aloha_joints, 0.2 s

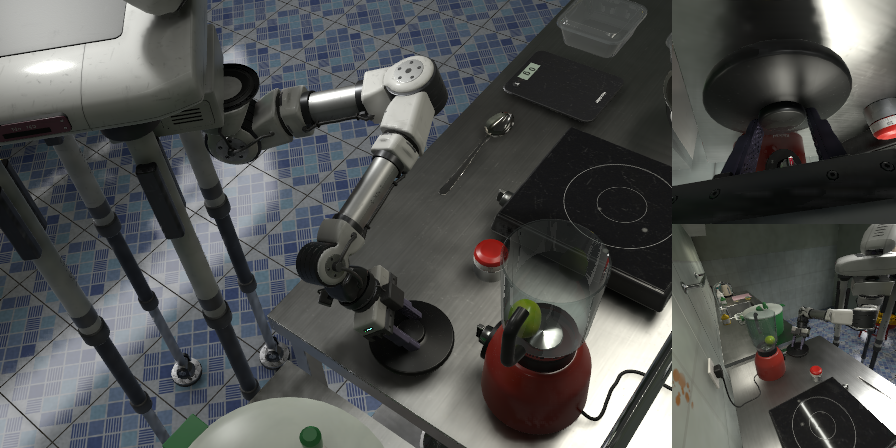R joints 8 107 94 124 109 96 61, 505 -405 61, 57 -12 -81, 22 98 1, 50. Torso joints 628. Camera 433 -1095 1167, -2 65 -76, 99 -10 -12
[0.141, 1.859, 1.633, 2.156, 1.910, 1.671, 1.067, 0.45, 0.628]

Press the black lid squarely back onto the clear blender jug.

[0.123, 1.890, 1.542, 2.137, 1.848, 1.705, 1.130, 0.36, 0.629]
